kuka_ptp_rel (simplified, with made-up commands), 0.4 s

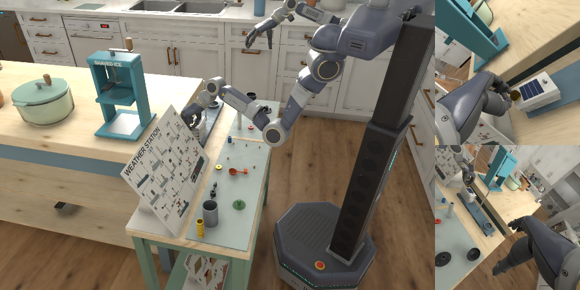R joints 40 74 -64 81 86 -68 -23, 582 -112 1119, 10 14 -99, 57 81 17, 96, tips 15 -12 123, 21 106 124, 4 106 125, -13 107 122, -28 104 102. L joints 40 29 -30 84 -1 -76 23, 547 397 914, -2 1 -100, -83 -55 1, 2, tips 14 -43 120, 20 -65 125, 5 -55 122, -9 -40 62, -21 -39 56. Torso joints 657. Base. Camera -353 1167 1705, 56 -57 -61, -73 -68 -2

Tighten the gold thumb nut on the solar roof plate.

R: PTP_REL {A1 0.96, A2 -0.33, A3 0.17, A4 0.81, A5 0.23, A6 -0.19, A7 -0.26}
L: PTP_REL {A1 9.33, A2 7.79, A3 -1.78, A4 -9.80, A5 37.30, A6 -2.08, A7 -55.20}
L: GRIP(0.0)
L: SET_thumb({thumb_x 0.1, thumb_y -0.5, thumb_z 1.1})
L: SET_index({index_x 0.0, index_y 1.4, index_z -0.1})
L: SET_middle({middle_x 0.0, middle_y 2.5, middle_z 0.5})
L: SET_ring({ring_x -0.9, ring_y 0.2, ring_z -3.9})
L: SET_little({little_x -0.5, little_y -1.1, little_z -3.5})
SET_base({forward 0.2, left 0.4, turn_left 0.02})
